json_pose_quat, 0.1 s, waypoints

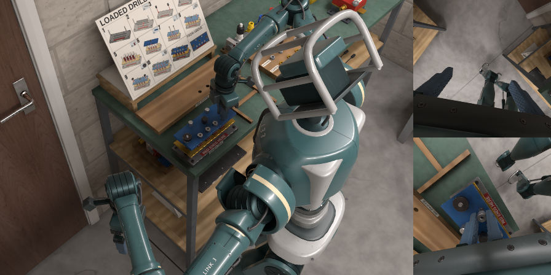R 348 -139 123, -1 0 -100, -87 49 1, 17. L 303 382 186, 0 0 -100, 39 -92 0, 110. Base. Camera -129 747 1286, 31 -52 -79, -83 -56 4
{"right": {"position": [0.348, -0.139, 0.123], "rotation": [0.002, 0.504, -0.864, -0.003], "gripper": 0.017}, "left": {"position": [0.303, 0.382, 0.186], "rotation": [0.001, -0.980, -0.200, -0.001], "gripper": 0.110}, "base": [0.000, 0.000, 0.000]}

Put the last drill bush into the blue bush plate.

{"right": {"position": [0.349, -0.138, 0.115], "rotation": [0.003, 0.504, -0.864, -0.007], "gripper": 0.009}, "left": {"position": [0.303, 0.383, 0.186]}}
